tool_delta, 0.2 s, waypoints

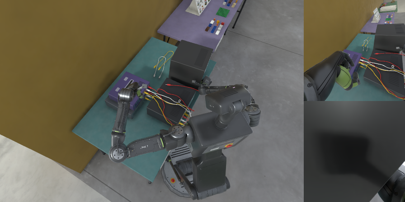R 470 1358 1023, 2 84 54, 60 -44 66, 0, tips 13 36 105, 19 56 108, 6 45 63, -10 43 56, -22 42 51. L -68 972 636, 41 91 10, 26 0 -97, 11, tips 18 -29 106, 17 -65 107, 6 -43 74, -10 -40 66, -21 -39 60. Base. Camera 1391, 0 86 51, 100 0 0

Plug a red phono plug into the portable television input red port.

R508497501501501500501t508517490i503482488m500499500r500500500l500500500 L500500500500500500501t500500500i500500500m500500500r500500499l500500500 B500500500
